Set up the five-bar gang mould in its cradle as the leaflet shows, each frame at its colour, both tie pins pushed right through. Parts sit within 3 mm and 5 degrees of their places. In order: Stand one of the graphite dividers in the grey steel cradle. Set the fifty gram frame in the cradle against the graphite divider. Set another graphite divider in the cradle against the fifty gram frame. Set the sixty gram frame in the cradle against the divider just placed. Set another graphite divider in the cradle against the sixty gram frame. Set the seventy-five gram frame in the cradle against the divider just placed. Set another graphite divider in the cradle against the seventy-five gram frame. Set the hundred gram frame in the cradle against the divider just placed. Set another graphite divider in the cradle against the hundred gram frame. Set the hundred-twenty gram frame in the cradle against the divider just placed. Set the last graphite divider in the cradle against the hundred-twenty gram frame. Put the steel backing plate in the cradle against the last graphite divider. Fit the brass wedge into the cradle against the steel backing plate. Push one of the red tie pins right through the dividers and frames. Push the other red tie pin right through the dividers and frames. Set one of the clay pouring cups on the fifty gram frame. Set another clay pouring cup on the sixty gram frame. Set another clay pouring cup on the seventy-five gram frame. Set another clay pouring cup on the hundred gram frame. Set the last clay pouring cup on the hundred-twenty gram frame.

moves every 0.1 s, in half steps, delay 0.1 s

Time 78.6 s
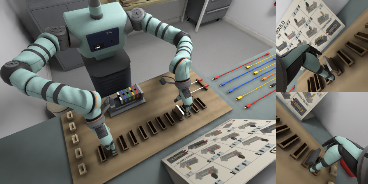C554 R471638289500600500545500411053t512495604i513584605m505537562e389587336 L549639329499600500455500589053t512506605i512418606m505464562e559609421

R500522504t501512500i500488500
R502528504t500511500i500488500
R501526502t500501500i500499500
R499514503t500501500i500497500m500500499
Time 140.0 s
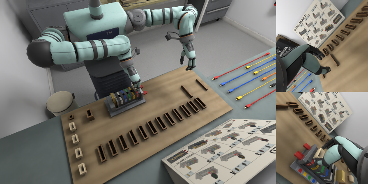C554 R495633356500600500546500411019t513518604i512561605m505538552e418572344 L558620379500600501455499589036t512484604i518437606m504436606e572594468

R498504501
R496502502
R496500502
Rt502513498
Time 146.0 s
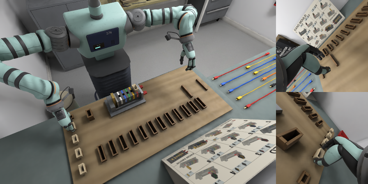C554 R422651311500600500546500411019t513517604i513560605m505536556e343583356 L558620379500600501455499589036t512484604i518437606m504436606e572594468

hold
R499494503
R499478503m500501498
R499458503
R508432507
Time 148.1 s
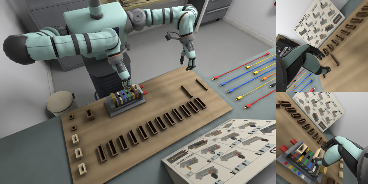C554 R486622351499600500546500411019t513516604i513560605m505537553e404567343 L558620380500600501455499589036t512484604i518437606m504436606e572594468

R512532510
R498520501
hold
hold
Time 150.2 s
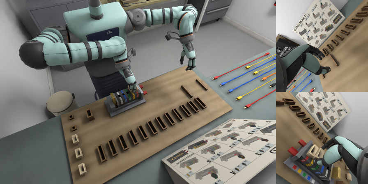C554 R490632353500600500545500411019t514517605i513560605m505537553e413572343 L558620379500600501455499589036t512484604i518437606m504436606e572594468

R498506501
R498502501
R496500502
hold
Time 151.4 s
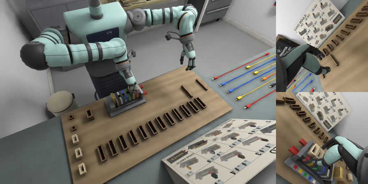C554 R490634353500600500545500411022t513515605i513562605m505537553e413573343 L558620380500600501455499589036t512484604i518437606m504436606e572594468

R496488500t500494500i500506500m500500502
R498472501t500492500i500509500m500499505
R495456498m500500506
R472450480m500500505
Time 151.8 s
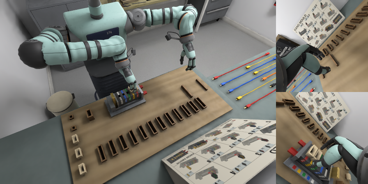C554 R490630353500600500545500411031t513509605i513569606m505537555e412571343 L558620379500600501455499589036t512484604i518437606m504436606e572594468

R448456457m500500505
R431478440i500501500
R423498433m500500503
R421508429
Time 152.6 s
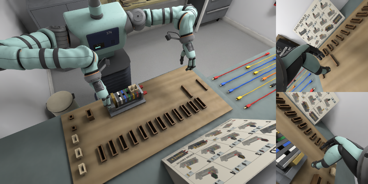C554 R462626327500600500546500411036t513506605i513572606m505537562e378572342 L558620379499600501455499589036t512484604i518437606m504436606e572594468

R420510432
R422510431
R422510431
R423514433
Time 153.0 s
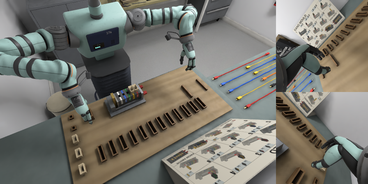C554 R445629312500600500546500411036t513506605i513572606m505537562e361576346 L558620379500600501455499589036t512484604i518437606m504436606e572594468

R426524436
R441544447
R457560463
R475556481
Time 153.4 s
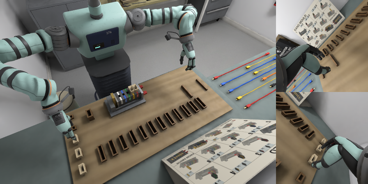C554 R430637298500600500546500411036t513506605i513572606m505537562e352580350 L558619379500600501455499589036t512484604i518437606m504436606e572594468

R491542495
R498520501
R499504503
hold
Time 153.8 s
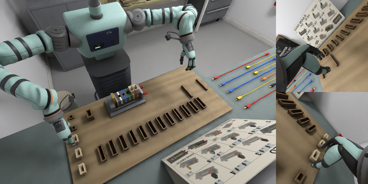C554 R428645297500600500546500411036t513506605i513572606m505537562e351584349 L558620379500600501455499589036t512484604i518437606m504436606e572594468

hold
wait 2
R502496504
hold
R501496502
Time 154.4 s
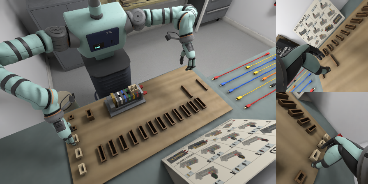C554 R428645297500600500545500411036t513506605i513572606m505537562e351584349 L558620379500600501455499589036t512484604i518437606m504436606e572594468

hold
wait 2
R499508503t499505500i500495500
R501520502t499511500i500490500
R501524502t500511500i500489500
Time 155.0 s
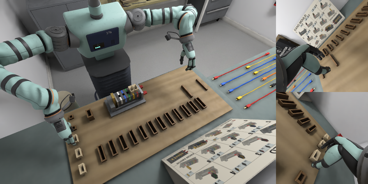C554 R429646297500600500545500411035t513506605i513571606m505537562e352584349 L558620379500600501455499589036t512484604i518437606m504436606e572594468

R499520503t500511500i500490500
R499510503t500503500
Rt500499500i500498500
Rt500503499i501493498
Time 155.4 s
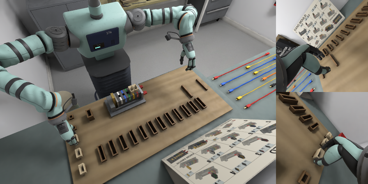C554 R429650297500600500545500411020t513517605i512562606m505537562e352586348 L558620379500600501455499589036t512484604i518437606m504436606e572594468

Rt501509498i502488497m500500497
Rt501513497i502484496
R499498503
Rt501513497m500500497
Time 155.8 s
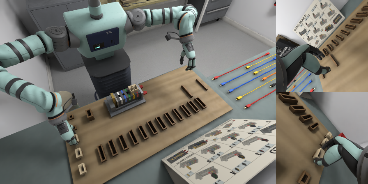C554 R429650297500600500545500411019t513517604i513561605m506537561e352586348 L558620379500600501455499589036t512484604i518437606m504436606e572594468

hold
Rm500500497
Rm500500497
hold
hold
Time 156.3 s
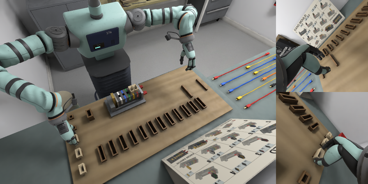C554 R429650297500600500545500411019t513517604i513561605m506537556e352586348 L558620379500600501455499589036t512484604i518437606m504436606e572594468

Rm500500498
R499494503
R499480503
R499460503
R504432509
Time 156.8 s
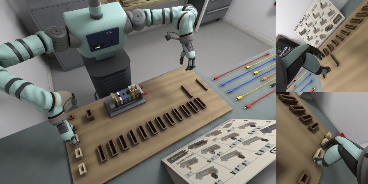C554 R429649297500600500545500411019t513517604i513561605m506537554e352586348 L558620379500600501455499589036t512484604i518437606m504436606e572594468

R514416520
R534420537
R549434554
R561452566e538474486
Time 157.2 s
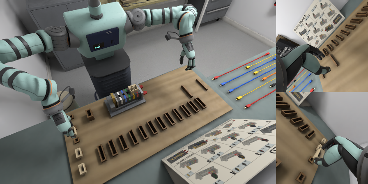C554 R433634301500600500545500411019t513517604i513560605m506537553e352580350 L557619379500600501455499589036t512484604i518437606m504436606e572594468

R566466572
R568472576
R569474578
R569476578
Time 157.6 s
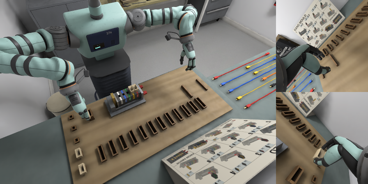C554 R447626316500600500545500411019t513517604i513560605m506537553e361575346 L558620379500600501455499589036t512484604i518437606m504436606e572594468

R570478575
R573482571
R576488570
R578492569
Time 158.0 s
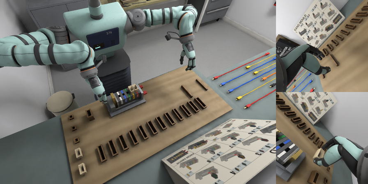C554 R463621333500600499545500411019t513517604i513560605m506537553e378570343 L558620379500600501455499589036t512484604i518437606m504436606e572594468

R577496567
R569506560
R557520552
R533530531
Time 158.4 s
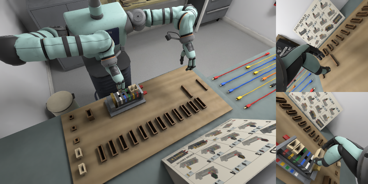C554 R478621345499600500545500411019t513517604i513560605m506537553e399567342 L558620379500600501455499589036t512484604i518437606m504436606e572594468

R510532511
R498518501
R496504500
hold
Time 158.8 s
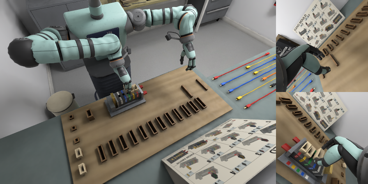C554 R485628351500600500545500411019t513517604i513560605m506537553e406570342 L558620379500600501455499589036t512484604i518437606m504436606e572594468

hold
hold
hold
R496498500
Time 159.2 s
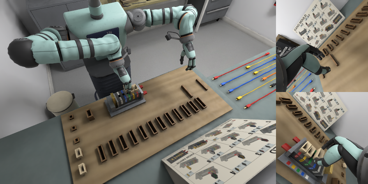C554 R485628351500600500545500411019t513517604i513560605m506537553e406570342 L558620380500600501455499589036t512484604i518437606m504436606e572594468

hold
hold
hold
R498500501
R501504502502500499500
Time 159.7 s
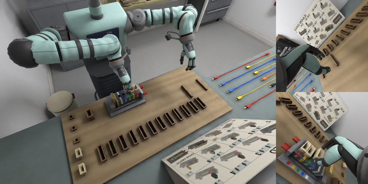C554 R484628351500600500545500411019t513517604i513560605m506537553e406570342 L558620380500600501455499589036t512484604i518437606m504436606e572594468

R501510502
R500512500
R498510501
R496508502
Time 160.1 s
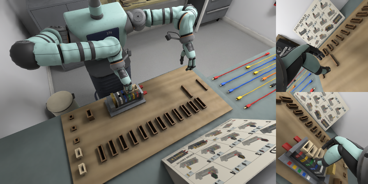C554 R485631351500600501545500411019t513517604i513560605m506537553e406571342 L558620379500600501455499589036t512484604i518437606m504436606e572594468

R496508502
R498506501
R498504501
R496504502
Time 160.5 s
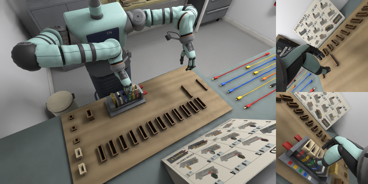C554 R485633351500600501545500411019t513517604i513560605m506537553e407573341 L558620379500600501455499589036t512484604i518437606m504436606e572594468

hold
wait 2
Rt500507499i501493499
Rt500501500i500499500
R498494501t500499500i500501500
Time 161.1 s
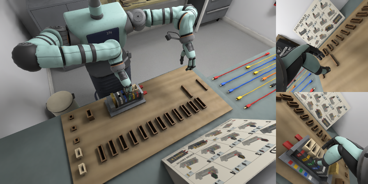C554 R485634351500600501545500411019t513517604i513560605m506537553e407573341 L558620379500600501455499589036t512484604i518437606m504436606e572594468

Rt500498500i500501500
R496494502t500498500i500502500
R496490500t500497500i500502500
R497472499t500492500i500509500m500499503
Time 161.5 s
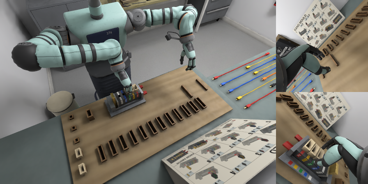C554 R485633351500600501545500411022t513515604i512563605m506537553e407573341 L558620379500600501455499589036t512484604i518437606m504436606e572594468

R494454496i500509500m500500505
R477450476m500499506
R459456449m500500505
R444478427m500500504
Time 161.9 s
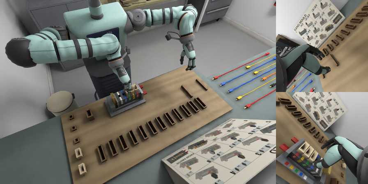C554 R483626348500600500545500411033t513508604i512571606m506536558e403569342 L558620380499600501455499589036t512484604i518437606m504436606e572594468

R437500417
R435508416
R435510416498500501500m500500501
R437510417
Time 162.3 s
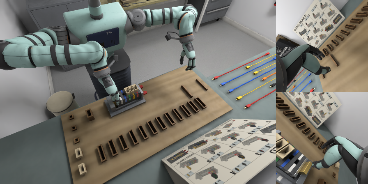C554 R473624333500600501546501411035t513507604i512572605m506536561e385571341 L558620379500600501455499589036t512484604i518437606m504436606e572594468

R437508417
R435508416
R435510416
R437510417
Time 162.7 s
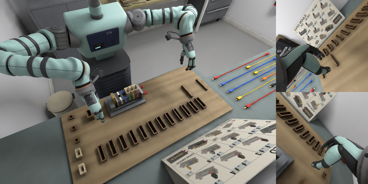C554 R457627312500600501546501411035t513507604i512572605m506536562e371576342 L558620379500600501455499589036t512484604i518437606m504436606e572594468

R437510417
R438514419
R442524422
R451544437
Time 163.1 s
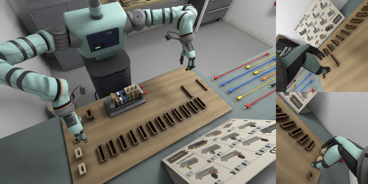C554 R444630293500600501546501411035t513507604i512572605m506536562e364580344 L558620379500600501455499589036t512484604i518437606m504436606e572594468

R465560455
R480556477
R492540493
R498520501
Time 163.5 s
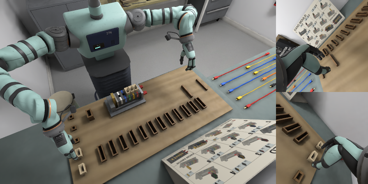C554 R436642282500600501546501411035t513507604i512572605m506536562e362586343 L558620379500600501455499589036t512484604i518437606m504436606e572594468

hold
hold
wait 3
R501496502
R502496504
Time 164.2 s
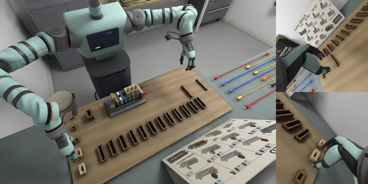C554 R436645282500600500546500411035t513507604i512572605m506536562e362587343 L558620379500600501455499589036t512484604i518437606m504436606e572594468

hold
hold
hold
R501510502t500506500i500495500
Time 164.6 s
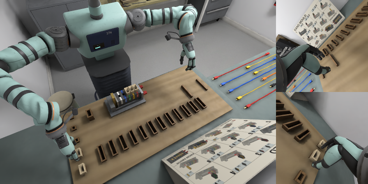C554 R436645282500600500546500411035t513507604i512572605m506536562e362587342 L558620379500600501455499589036t512484604i518437606m504436606e572594468

R501522502t500512500i500489500
R501524502t500512500i500489500
R501520502t500504500i500495500
R501510502t501504499i501495499
